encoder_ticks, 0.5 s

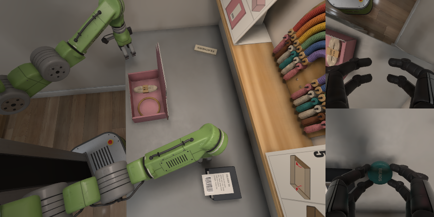R joints 6 17 48 38 42 -123 -35, 619 -254 63, 6 -2 -100, 32 95 0, 38, tips 19 -26 146, 18 28 146, -18 24 145, -18 -22 145. L joints 16 0 79 29 52 -137 -55, 538 329 119, 0 0 -100, 0 100 0, 30, tips 19 23 130, 18 -23 130, -18 -23 130, -18 23 131. Torso joints 656. Base. Camera 450 -261 799, 14 32 -94, 88 -47 -2
2113,2239,2600,2475,2522,653,1655,38,19,-26,146,18,28,146,-18,24,145,-18,-22,145,2232,2046,2942,2378,2640,488,1427,30,19,23,130,18,-23,130,-18,-23,130,-18,23,131,656,0,0,2048

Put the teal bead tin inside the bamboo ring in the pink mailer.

2021,1839,2928,2642,2634,477,1860,24,19,-13,142,18,9,140,-18,9,140,-18,-7,140,2232,2047,2939,2379,2638,491,1426,30,19,23,130,18,-22,130,-18,-22,130,-18,23,131,656,0,0,2048
